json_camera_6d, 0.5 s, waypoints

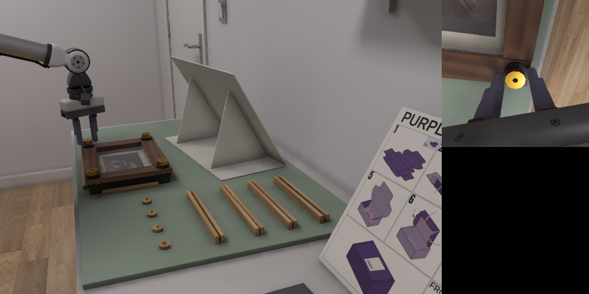R -383 -23 1301, 4 94 33, -78 23 -57, 33. Base. Camera 456, -4 -95 -32
{"arm": {"position": [-0.383, -0.023, 1.301], "rotation": [0.619, 0.231, -0.751, -0.784, 0.233, -0.575], "gripper": 0.033}, "base": [0.000, 0.000, 0.000]}

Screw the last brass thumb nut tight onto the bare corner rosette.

{"arm": {"position": [-0.383, -0.023, 1.301], "rotation": [0.986, -0.086, 0.144, 0.164, 0.319, -0.933], "gripper": 0.025}, "base": [0.000, 0.000, 0.000]}
